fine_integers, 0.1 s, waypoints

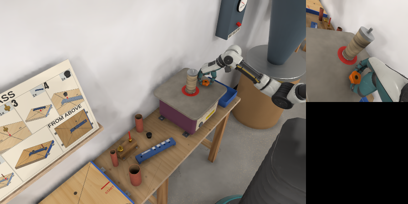R 557 -333 208, 1 0 -100, 94 34 1, 33, tips 15 23 124, 24 72 126, 7 70 126, -10 43 56, -22 42 51. Base. Camera 242 673 1099, 39 -58 -72, -84 -54 -2
55665,-33279,20755,17960,25705,69,3287,1527,2321,12432,2365,7171,12564,656,7045,12587,-1028,4317,5578,-2184,4154,5121,0,0,0

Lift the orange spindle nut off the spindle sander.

55616,-33235,20565,17942,25819,149,3734,1523,1948,12435,2384,7487,12565,655,7369,12586,-967,4198,5666,-2115,4066,5210,-21,7,-3
